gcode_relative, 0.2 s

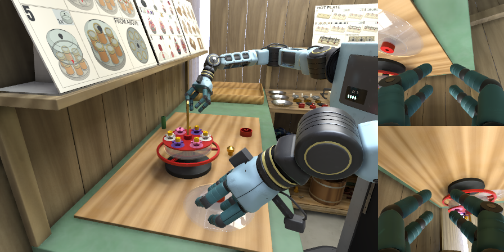R 489 -439 152, 49 46 -74, -68 73 1, 26, tips 18 -21 132, 19 21 132, -19 20 131, -19 -20 131. L 609 150 146, 43 -52 -74, 77 64 0, 24, tips 18 20 131, 19 -20 131, -19 -20 131, -19 21 131. Base. Camera 731 470 427, -22 -91 -36, -97 23 -1

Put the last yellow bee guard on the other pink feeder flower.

T1 G91 G1 X-8.0 Y-41.0 Z-23.5 A0.1 B-0.3 C-2.5 S25.6
T2 G91 G1 X0.1 Y-0.3 Z0.0 A0.0 B0.0 C0.0 S24.4
